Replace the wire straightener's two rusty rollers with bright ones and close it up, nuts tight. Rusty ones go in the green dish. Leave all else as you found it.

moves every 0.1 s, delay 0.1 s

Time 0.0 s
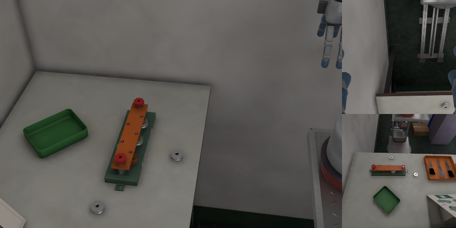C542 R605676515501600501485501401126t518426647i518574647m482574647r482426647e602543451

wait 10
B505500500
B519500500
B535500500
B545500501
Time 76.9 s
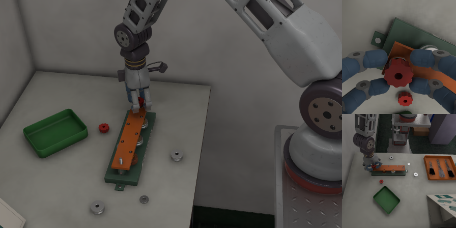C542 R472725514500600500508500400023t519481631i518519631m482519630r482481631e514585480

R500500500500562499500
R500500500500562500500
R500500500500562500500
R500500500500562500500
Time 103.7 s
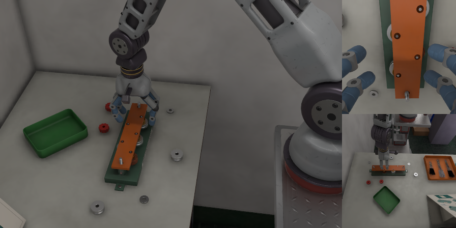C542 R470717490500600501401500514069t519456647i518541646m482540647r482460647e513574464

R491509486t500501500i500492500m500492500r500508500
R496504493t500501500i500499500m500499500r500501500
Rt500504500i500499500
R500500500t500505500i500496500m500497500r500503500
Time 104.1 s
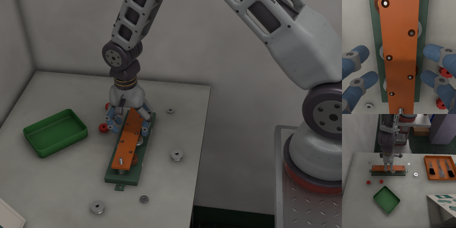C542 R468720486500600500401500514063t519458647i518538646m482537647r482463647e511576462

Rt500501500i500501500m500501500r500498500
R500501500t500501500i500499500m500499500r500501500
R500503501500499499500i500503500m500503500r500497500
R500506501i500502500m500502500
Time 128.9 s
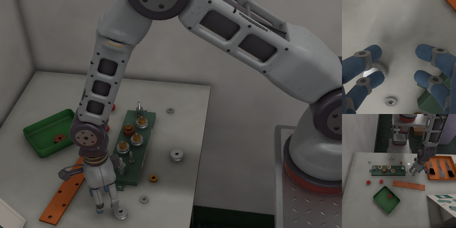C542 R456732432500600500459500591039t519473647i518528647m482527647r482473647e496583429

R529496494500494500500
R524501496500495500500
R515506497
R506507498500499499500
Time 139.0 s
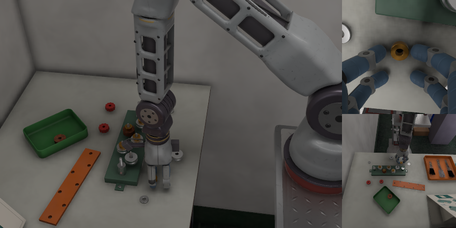C542 R488739455500600500498500600029t519478647i518522646m482522646r482478646e500582451

Ri500491500
Rt500505500i500495500m500496500r500505500
Rt500505500i500496500m500496500r500505500
Rt500501500i500501500m500496500r500505500
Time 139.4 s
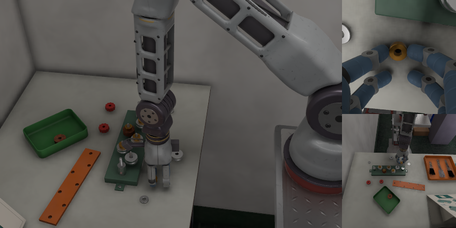C542 R488739455500600500498500600020t519482647i518517647m482517646r482483646e500582451

Rm500496500
Rt500505498i500494498m500496498r500504498
Rt500509497i500488496m500492496r500508496
Rt500512496i500484494m500488495r500512494
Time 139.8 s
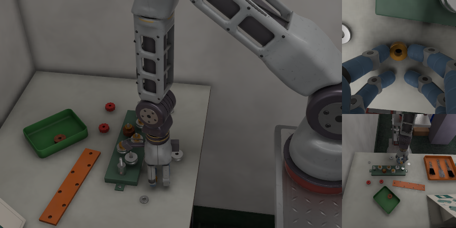C542 R488739455500600500498500600018t519483646i518517646m482512645r482489645e500582451

R500500500m500491496
R500496500i500485494m500494498r500506498
R500489500
R497479503
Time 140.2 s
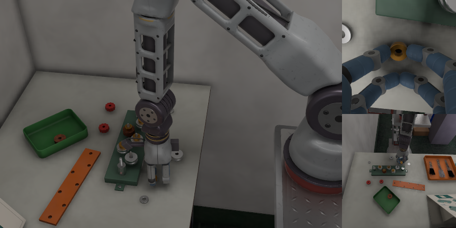C542 R488737455500600500498500600017t519484647i518516646m482507643r482494643e501580451

R491470507
R483466514
R475467521
R472476523
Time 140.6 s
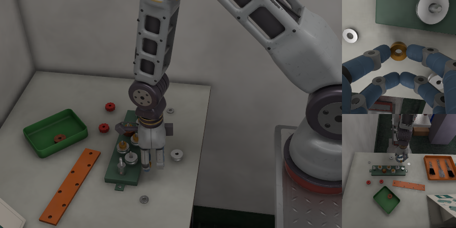C542 R482724460500600500498500600017t519484647i518516646m482507643r482494643e510571450

R474487521
R481499515
R488505510
R495505505
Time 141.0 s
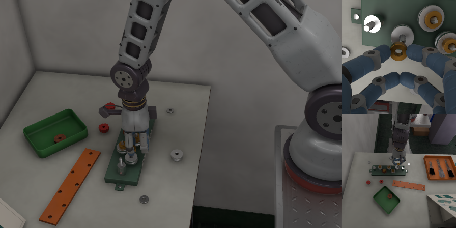C542 R473721467500600500498500600017t519484647i518516646m482507643r482494643e509573453

hold
hold
hold
R499500500
R499502500
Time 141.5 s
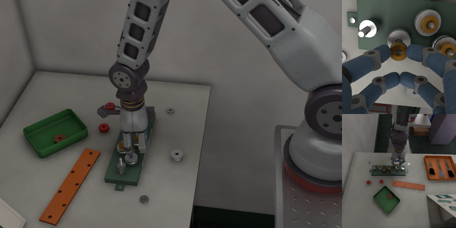C542 R473722468500600500498500600017t519484647i518516646m482507643r482494643e509573453

R499503500500499500500
R499504500
R500505500
R500505500
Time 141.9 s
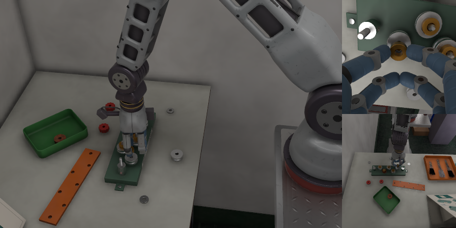C542 R473724468500600500497500600017t519484647i518516646m482507643r482494643e508574453

R500505500
R500505500
R500505500
R500504500
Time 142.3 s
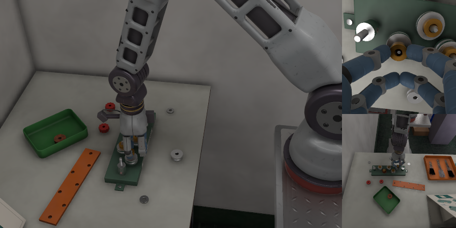C542 R473726468500600500497500600017t519484647i518516646m482507643r482494643e507576454

R500505500
R500505500
R500505500
R500504500
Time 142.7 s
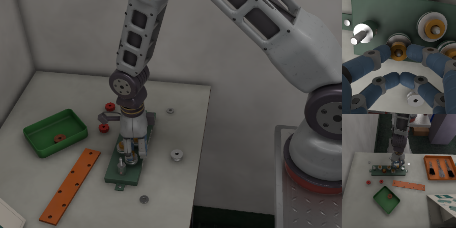C542 R473728468500600500497500600017t519484647i518516646m482507643r482494643e506577454

R500503500
R500503500
hold
hold
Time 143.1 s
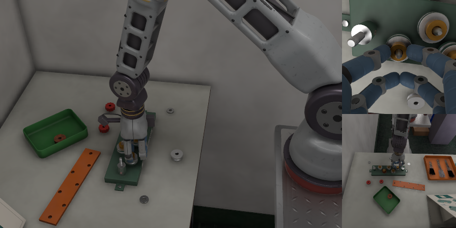C542 R473729468500600500497500600016t519484647i518516646m482507643r482494643e505578455

R500500500
hold
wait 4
Rt500506498i500492498m500497499r500503499
R500499499501500501500t500501500i500499500m500499500r500501500
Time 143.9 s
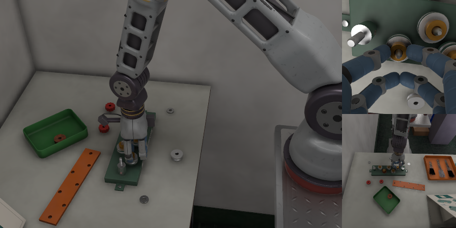C542 R473729468500600500497500600016t519484647i518516646m482507643r482494643e505578455

Rt500499500i500501500m500501500r500499500
R500498500500500500500
R500490500t500499500i500500499m500501500r500499500
R499480501500497500500t500499500m500501500r500499500
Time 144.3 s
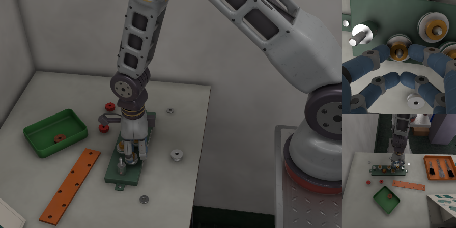C542 R473728467500600500497500600020t519482647i518518646m482508643r482493643e506577454

R497477506500479500500t500495500i500504500m500504500r500496500
R495480512500459500500i500506501m500510502r500488502
R493487516500447500500i500504501m500511503r500487503
R492492518500445500500m500510502r500489502
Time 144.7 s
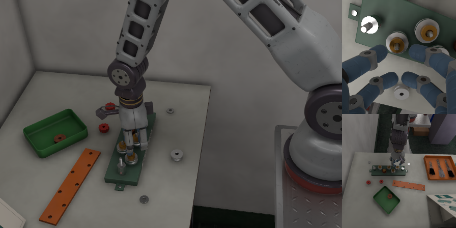C542 R472720470500600500469499595027t519478647i518521646m482512644r482489644e510572454

R492497519499444500500r500494502
R492499518499444500500m500504501r500497501
R492500518500444500500r500498501
R492501517500444501500r500499500
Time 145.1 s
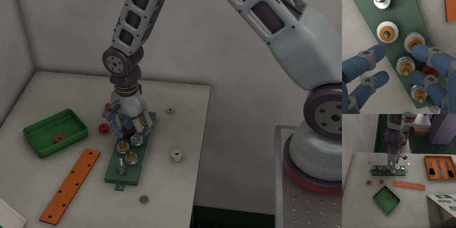C542 R468718478500600499407500536030t519477647i518523647m482522646r482478647e511574458

R493501518500444501500
R493502518500444500500
R492503517500444500500
R491504518500444501500
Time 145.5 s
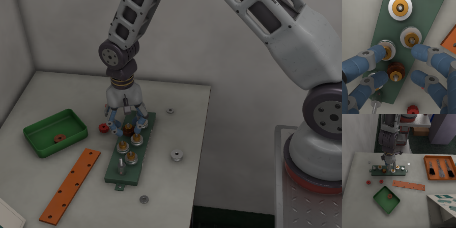C542 R465718486500600500409500458030t519477647i518523647m482523647r482477647e510577462

R492505520500444501500
R492506520500446500500
R493506516500457500500
R495506512500470500500
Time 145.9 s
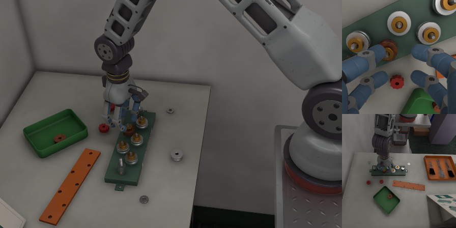C542 R461721493501600499464500407030t519477647i518523647m482523647r482477647e508581467

R497503507500484501500
hold
R500500500500499500500
hold
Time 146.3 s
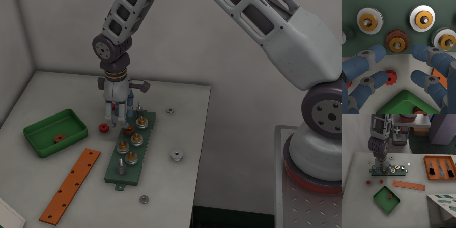C542 R460722496500600499484499401030t519477647i518523647m482523647r482477647e508582468

hold
R500502500
R501506501501500500500
R501511501
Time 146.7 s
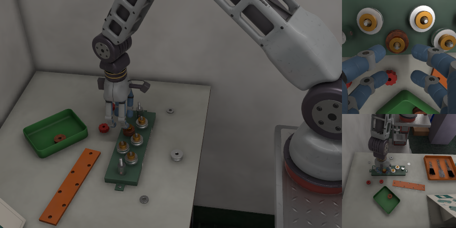C542 R460722496500600499484499401030t519477647i518523647m482523647r482477647e507583468

R500515501
R500514500
R500511500
R500505500
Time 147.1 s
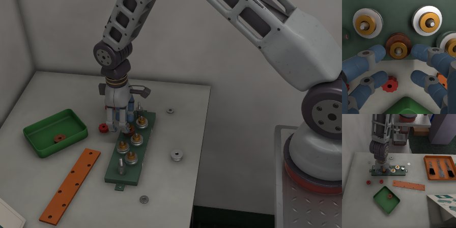C542 R461728496501600500484500401030t519477647i518523647m482523647r482477647e505587470

hold
R500500500
hold
Rt500503500i500498500m500498500r500502500
Rt500506500i500494500m500495500r500505500
Rt500506500m500495500
